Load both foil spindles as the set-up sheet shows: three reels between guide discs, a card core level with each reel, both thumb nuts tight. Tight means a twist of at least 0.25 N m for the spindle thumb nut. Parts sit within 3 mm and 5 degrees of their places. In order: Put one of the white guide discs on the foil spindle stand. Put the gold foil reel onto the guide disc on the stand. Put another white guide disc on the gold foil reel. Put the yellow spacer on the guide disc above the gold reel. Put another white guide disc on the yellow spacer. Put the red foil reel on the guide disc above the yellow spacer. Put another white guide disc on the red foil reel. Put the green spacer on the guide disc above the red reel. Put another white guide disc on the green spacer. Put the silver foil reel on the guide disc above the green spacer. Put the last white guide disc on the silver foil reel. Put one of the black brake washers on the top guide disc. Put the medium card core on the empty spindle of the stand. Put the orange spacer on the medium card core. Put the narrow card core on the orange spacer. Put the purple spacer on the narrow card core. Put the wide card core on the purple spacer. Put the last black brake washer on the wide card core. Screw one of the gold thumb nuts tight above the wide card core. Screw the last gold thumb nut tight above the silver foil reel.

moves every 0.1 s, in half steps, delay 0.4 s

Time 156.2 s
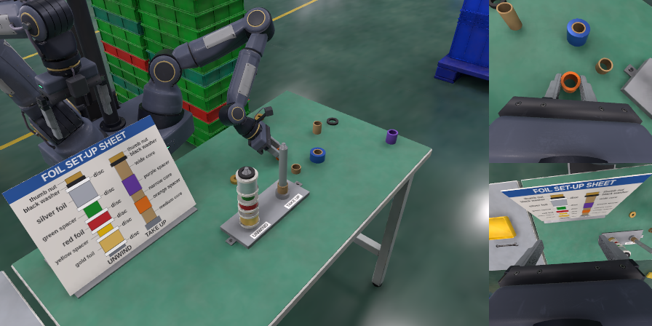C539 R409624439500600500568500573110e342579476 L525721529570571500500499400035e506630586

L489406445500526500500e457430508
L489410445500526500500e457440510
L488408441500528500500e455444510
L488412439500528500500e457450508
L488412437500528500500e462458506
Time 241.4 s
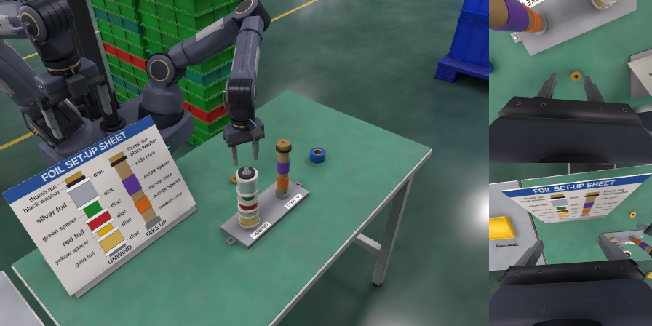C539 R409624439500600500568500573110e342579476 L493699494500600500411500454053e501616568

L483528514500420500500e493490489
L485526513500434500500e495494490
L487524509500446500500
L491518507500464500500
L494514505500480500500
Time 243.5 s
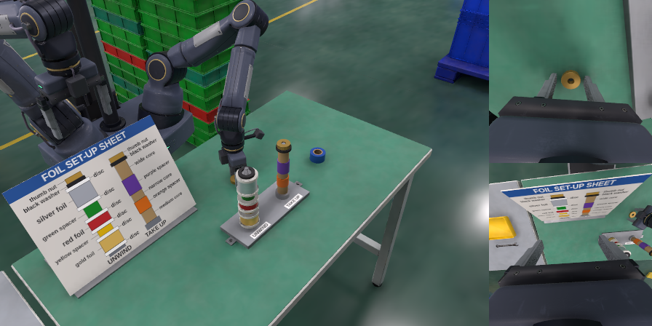C539 R409624439500600500568500573110e342579476 L485724501500600500532500405053e499615560

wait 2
L500496502
L500482500500498500490
L501464494500494500500
L504438482500488500500
L509416467500480500500e483472508
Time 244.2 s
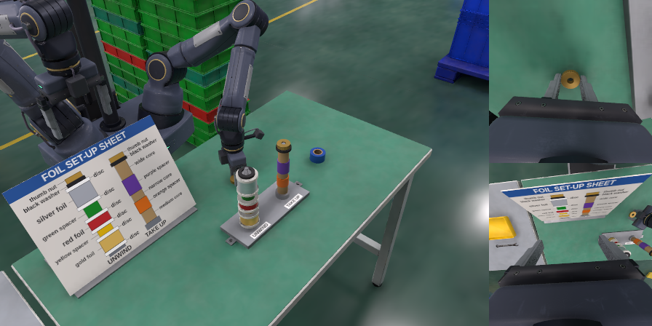C539 R409624439500600500568500573110e342579476 L484724501500600500532500405036e499615560

L512404455500472500500
L513406451500470500500
L513408449500468500500
L513404445500466500500
L513408443500466500500
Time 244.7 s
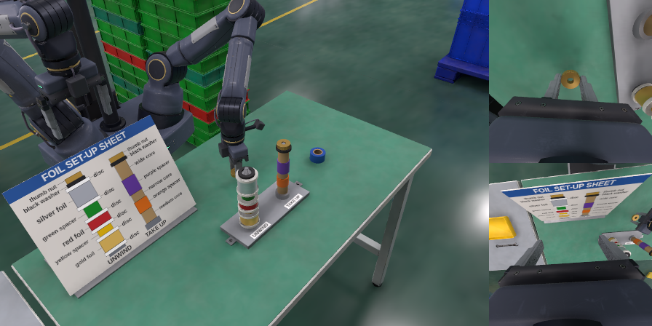C539 R409624439500600500568500573110e342579476 L486712497500600500540500408036e496610562

L515410442500466500500
L516412438500466500500
L514418436500466500500
L512430431500464498500
L509444429500464498500
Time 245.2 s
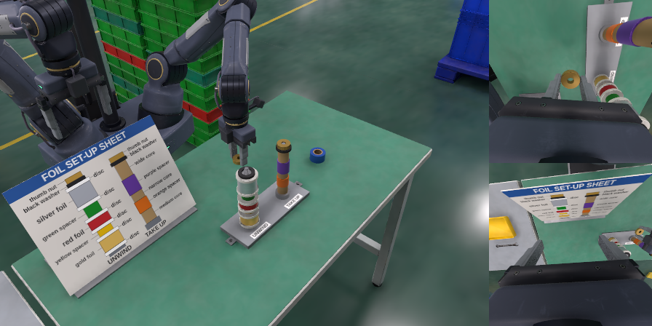C539 R409624439500600500568500573110e342579476 L489687483500600500565500424036e490604557

L507460425500462500500
L505476427500462500500
L502494434498468498500
L501502446498474498500
L500508462500482498500
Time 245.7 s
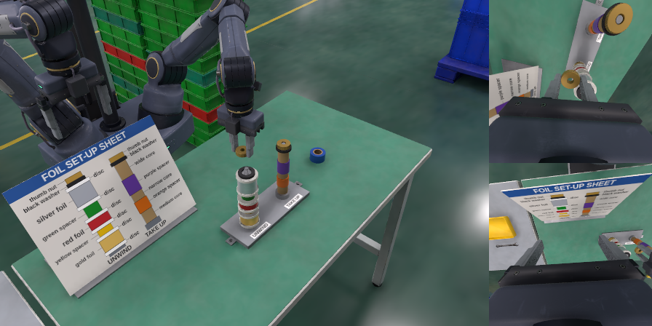C539 R409624439500600500568500573110e342579476 L493668465500600501586500449036e485604543

L500510480500488500500
L501508490
L502502498498498500500
hold
hold
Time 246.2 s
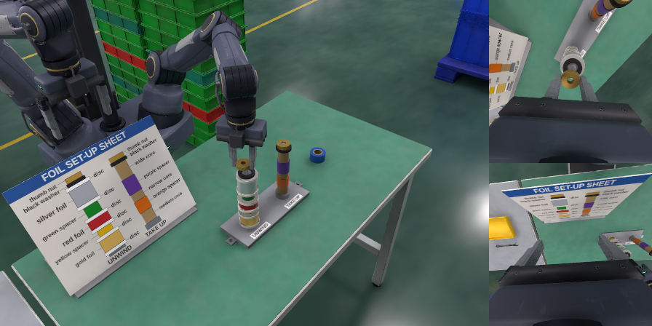C539 R409624439500600500568500573110e341579476 L494666449500600501596500473036e479611526

L498498502
hold
hold
hold
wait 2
L503498512
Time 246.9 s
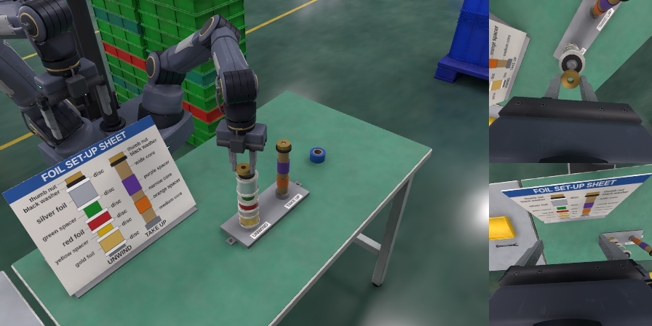C539 R409624439500600500568500573110e341579476 L494667447500600500597500476036e479613524

L506500522
L506502526
L504504524
L503506514
L501508508
L498510504
L498508502500508500500
L500504502500548500500
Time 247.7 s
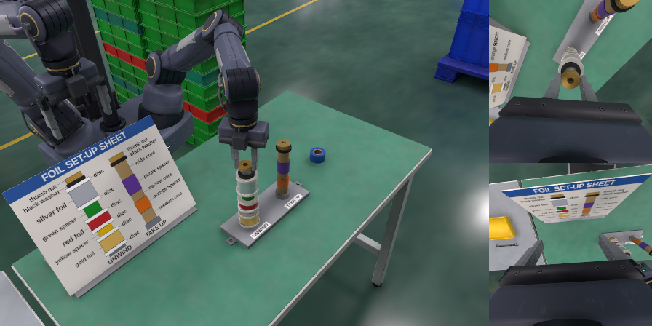C539 R409624439500600500568500573110e341579476 L495668451500600500597500476036e481610529

L498502502500594500500
L498502502500618500500
L498502502500622500500
L498502502500620500500
L498502502500622500500
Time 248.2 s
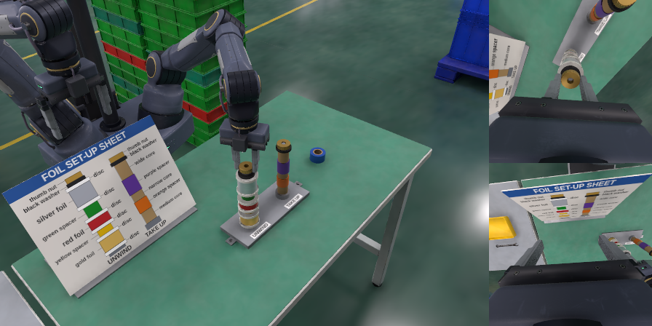C539 R409624439500600500568500573110e341579476 L495670452500600500593500463036e482611529

L498502502500624500500
L498502502500622500500
L498502502500622500500
L498502502500622500500
L498502502500622500500
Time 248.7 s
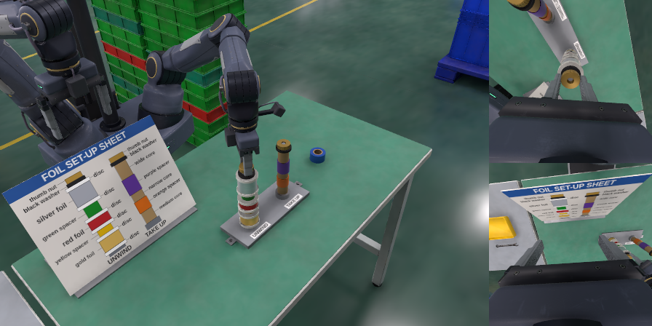C539 R409624439500600500568500573110e342579476 L495670452500600500511500401036e485614530

L498502502500622500500
L500502502500624500500
L500502502500624500500
L500502502500622500500
L500502502500622500500
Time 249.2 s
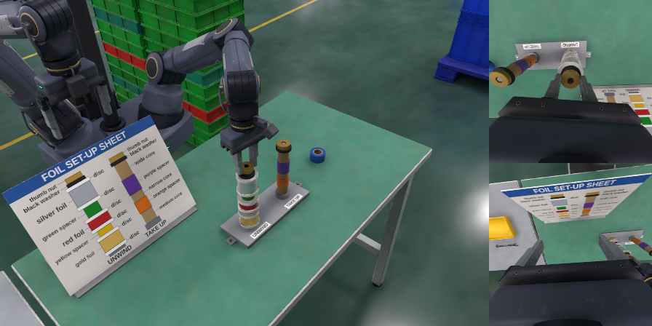C539 R409624439500600500568500573110e342579476 L495670452500600500417500444036e488618530

L500502502500622500500
L500502502500622500500
L500502502500620500500
L498502502500620500500
L498502502500620500500
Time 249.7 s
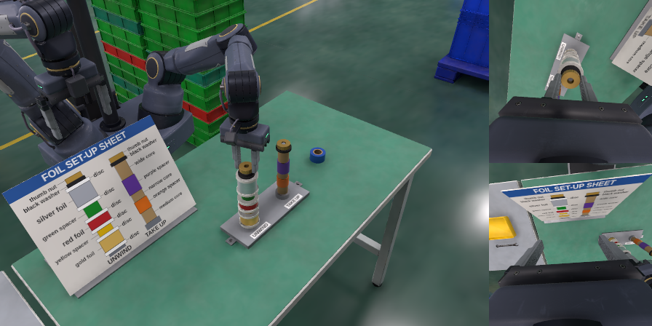C539 R409624439500600500568500573110e342579476 L495670452500600500413500550036e490621530

L498502502500622500500
L498502502500622500500
L498502502500620500500
L498502502500622500500
L498502502500614500500
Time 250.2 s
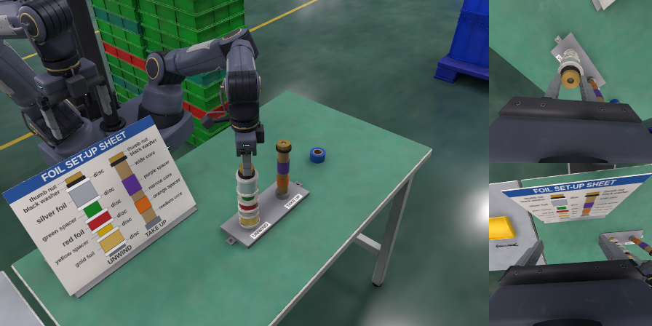C539 R409624439500600500568500573110e341579476 L495670452500600500505500600036e491624530

L498502502500574500500
L500502502500528500500
Le502508498
hold
hold
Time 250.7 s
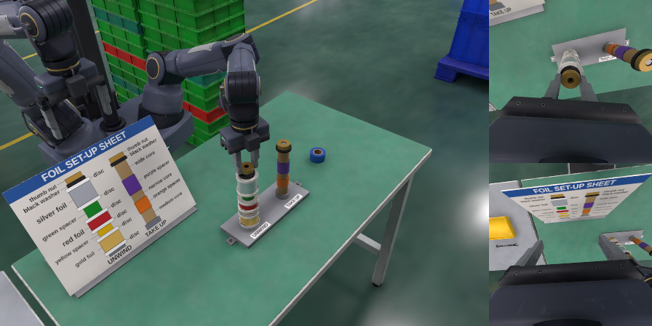C539 R409624439500600500568500573110e341579476 L495670452500600500591500542036e492627529

L500502502500500500511
hold
hold
hold
hold
hold
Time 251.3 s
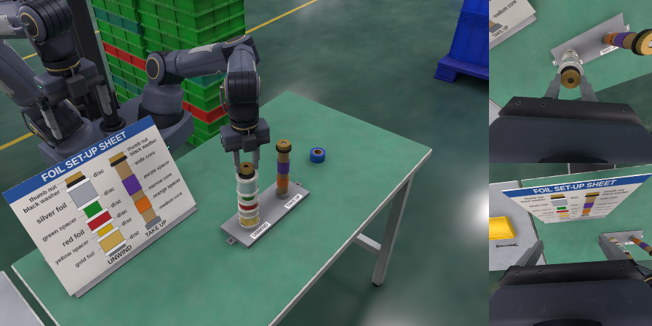C539 R409624439500600500568500573110e342579476 L495670452500600500595500530036e493628529

L498498502500492500500
L498498502500452500500
L498496502500410500500
L498496504500386500500
L498496504500384500500
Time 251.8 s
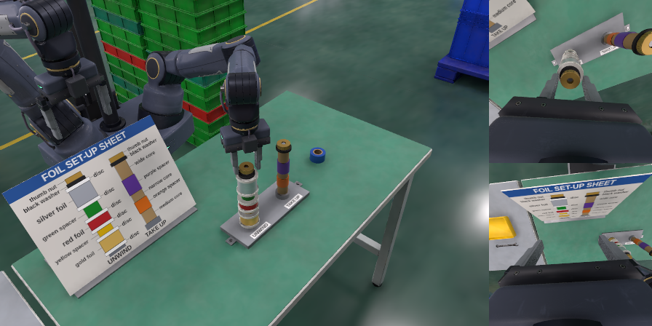C539 R409624439500600500568500573110e342579476 L495671452500600500595500530047e493628529

L498496504500384498500
L498496502500384500500
L498498502500382500500
L500498502500382500500
L500498502500384500500
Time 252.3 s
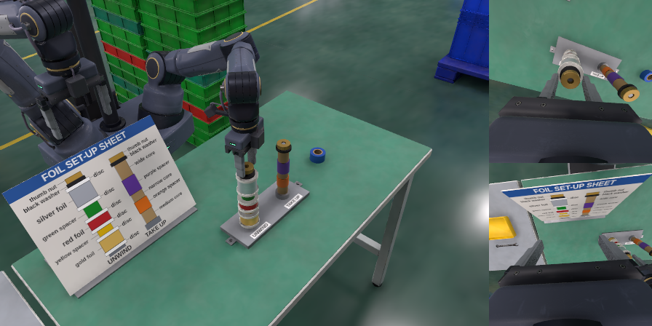C539 R409624439500600500568500573110e341579476 L495670452500600501540500592047e492626529

L498498502498382500500
L498498502500384498500e498496502
L498498502500384500500
L500500502500382500500
L500500502500382500500
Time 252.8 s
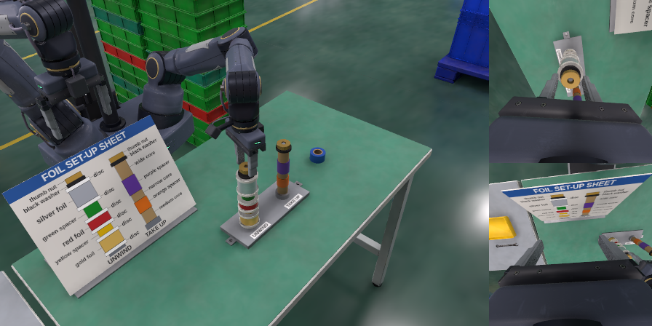C539 R409624439500600500568500573110e341579476 L495670452499600500439499579047e491623530

L498498502500384500500
L498496502500386500500
L498498502500382500500
L500498502500382498500
L500498502500384498500
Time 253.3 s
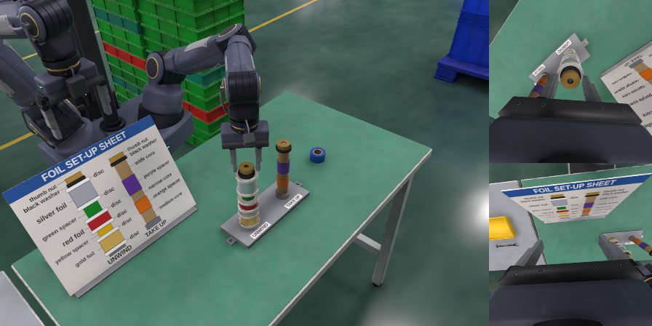C539 R409624439500600500568500573110e341579476 L495670452500600500401500486047e490621530

L498498502500382500500
L498500502500384500500
L500498502500384500500
L498498504500382500500
L500498504500382500500
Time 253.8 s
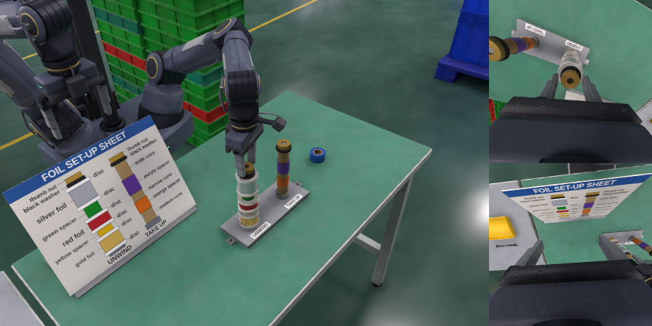C539 R409624439500600500568500573110e341579476 L495670452500600500464500407047e487617530

L498498502500384500500
L498498502500382500500
L498498502500384500500
L500498502500392500482
L500498502500430500500
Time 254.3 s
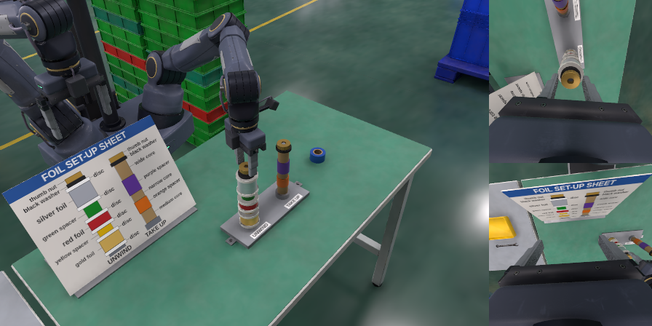C539 R409624439500600500568500573110e341579476 L495670452500600500564500423047e485613530

L500500502500470500500
hold
hold
hold
L498500502500510500492
